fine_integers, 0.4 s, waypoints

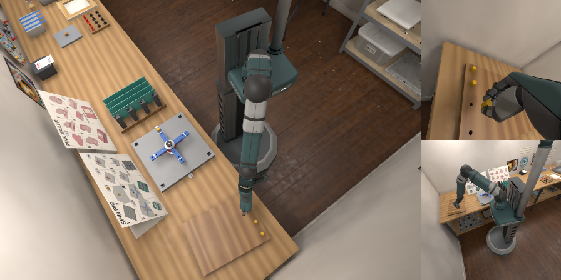R 562 -298 882, 0 0 -100, 84 -54 0, 7, tips 14 34 124, 24 56 125, 6 55 125. Base. Camera 728 -453 2100, -41 10 -90, 40 91 -8
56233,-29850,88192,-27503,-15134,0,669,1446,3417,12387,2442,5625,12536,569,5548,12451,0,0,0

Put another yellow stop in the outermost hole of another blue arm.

47981,-36198,89012,-28805,-12684,-92,0,1645,4917,11887,2142,4625,12136,552,5022,12199,0,0,1
